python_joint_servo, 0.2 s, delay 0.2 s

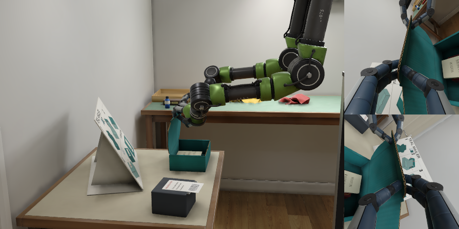R joints 7 1 82 44 -79 -50, 567 -89 216, 63 75 -20, 45 -14 88, 0, tips 0 -6 143, 12 8 145, -12 7 145. L joints 3 2 82 44 -77 -48, 569 62 216, 62 -76 -20, -46 -13 -88, 0, tips 0 6 144, 12 -8 146, -12 -7 145. Torso joints 833. Base. Camera 322 1608 583, 17 -96 -23, -99 -17 -2
right.servo_j([0.122, 0.023, 1.429, 0.775, -1.378, -0.873])
right.gripper.move(0.000)
right.move_thumb(0.000, -0.006, 0.143)
right.move_index(0.012, 0.008, 0.145)
right.move_middle(-0.012, 0.007, 0.145)
left.servo_j([0.053, 0.029, 1.425, 0.769, -1.344, -0.830])
left.gripper.move(0.000)
left.move_thumb(0.000, 0.006, 0.144)
left.move_index(0.012, -0.008, 0.146)
left.move_middle(-0.012, -0.007, 0.145)
torso.move(0.833)
base.move(0.000, 0.000, 0.000)

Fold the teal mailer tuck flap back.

right.servo_j([0.104, -0.056, 1.345, 0.880, -0.896, -1.428])
right.move_thumb(0.000, 0.016, 0.130)
right.move_index(0.012, -0.013, 0.134)
right.move_middle(-0.012, -0.014, 0.134)
left.servo_j([0.027, -0.053, 1.347, 0.850, -0.853, -1.363])
left.move_thumb(0.000, -0.019, 0.128)
left.move_index(0.012, 0.016, 0.133)
left.move_middle(-0.012, 0.014, 0.135)
